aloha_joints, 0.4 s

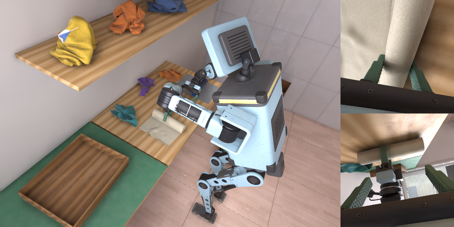R joints 87 57 -81 114 -64 35 -58, 440 -95 127, 4 86 -50, -100 5 0, 108. L joints 119 1 -122 82 92 -76 77, 486 43 28, 2 30 -95, -6 -95 -30, 49. Torso joints 396. Base. Camera -8 1037 1149, 31 -65 -69, -85 -52 10
[2.082, 0.025, -2.122, 1.431, 1.610, -1.325, 1.337, 0.45, 1.523, 0.997, -1.414, 1.998, -1.120, 0.614, -1.007, 0.99, 0.396, 0.000, 0.000, 0.000]

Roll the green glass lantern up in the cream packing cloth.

[2.080, 0.100, -2.095, 1.492, 1.593, -1.253, 1.327, 0.40, 1.523, 0.997, -1.414, 1.998, -1.120, 0.614, -1.006, 0.99, 0.396, 0.000, 0.000, 0.000]
